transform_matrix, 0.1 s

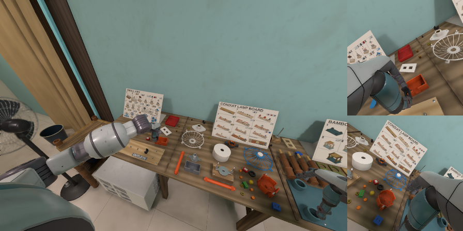R 489 -429 1021, 0 0 -100, 100 0 0, 119, tips 21 -14 152, 30 130 154, 6 130 154. L 625 339 927, 1 1 -100, -99 -13 -1, 12, tips 21 -36 153, 23 -81 155, 9 -56 79. Base. Camera 127 29 1551, 76 27 -60, 34 -94 0
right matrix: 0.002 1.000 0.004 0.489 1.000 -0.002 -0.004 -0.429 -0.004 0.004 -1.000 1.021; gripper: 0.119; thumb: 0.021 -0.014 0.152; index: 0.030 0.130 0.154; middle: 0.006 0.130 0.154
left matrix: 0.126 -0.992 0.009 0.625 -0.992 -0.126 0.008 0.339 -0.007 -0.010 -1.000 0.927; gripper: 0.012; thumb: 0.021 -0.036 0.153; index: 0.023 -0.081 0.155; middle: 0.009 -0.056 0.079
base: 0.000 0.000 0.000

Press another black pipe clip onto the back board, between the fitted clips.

right matrix: 0.002 1.000 0.003 0.489 1.000 -0.002 -0.006 -0.429 -0.006 0.003 -1.000 1.020; middle: 0.006 0.130 0.155
left matrix: 0.100 -0.995 0.004 0.599 -0.995 -0.100 0.007 0.387 -0.006 -0.005 -1.000 0.927; gripper: 0.000; thumb: 0.022 -0.051 0.149; index: 0.025 -0.067 0.151; middle: 0.009 -0.055 0.080
